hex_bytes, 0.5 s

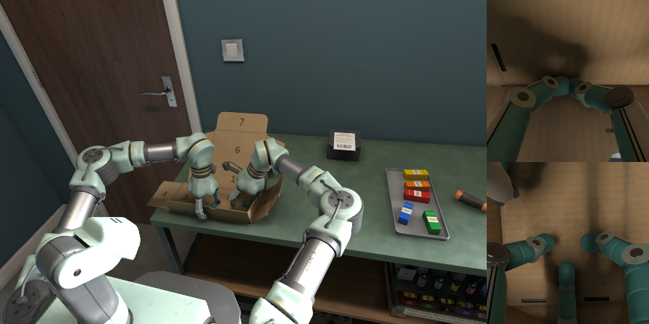R -79 737 751, -43 89 14, 69 23 69, 29, tips 0 -24 146, 20 12 147, -18 9 145. L -187 741 706, -5 99 -16, 97 8 24, 2, tips 0 8 146, 6 -1 147, -11 -8 146. Base. Camera 1580, -5 61 79, 100 9 0

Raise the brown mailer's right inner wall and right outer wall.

7FC7F5800800800800BC58008008008008008007E08228157F97F97FB800800800B1680095C82C96F7268416F1764838800800800
